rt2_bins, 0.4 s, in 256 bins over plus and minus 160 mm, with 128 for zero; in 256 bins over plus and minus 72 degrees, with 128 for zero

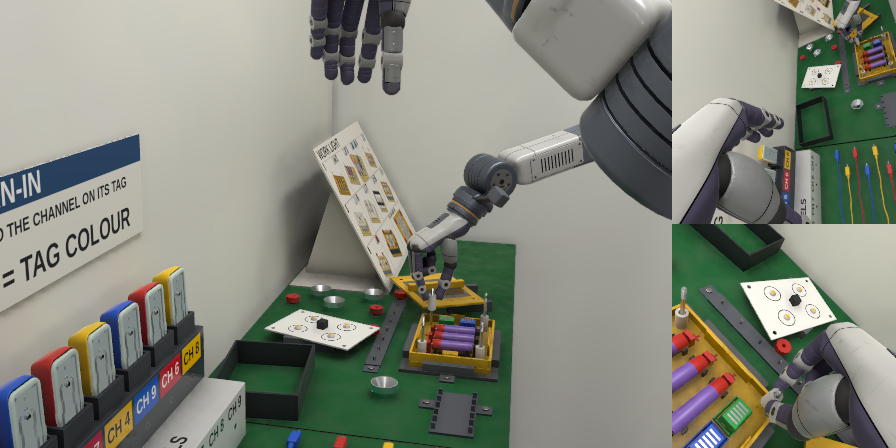R 428 -299 75, -5 13 -99, 94 34 0, 2, tips 15 34 125, 16 58 126, 7 45 64, -10 42 58, -21 41 52. L 440 270 479, 0 0 -100, -42 91 0, 96, tips 15 12 123, 21 -106 124, 4 -106 125, -13 -107 122, -28 -104 102. Base. Camera 307 1038 538, 20 -95 -25, -98 -22 2

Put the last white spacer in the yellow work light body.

0 128 128 109 128 128 128 255 128 128 128 128 128 128 128 128 128 128 128 128 128 128 128 128 128 128 128 128 128 0 128 128 128 128 128 128 128 128 128 128 128 128 128 128 128 128 128 128
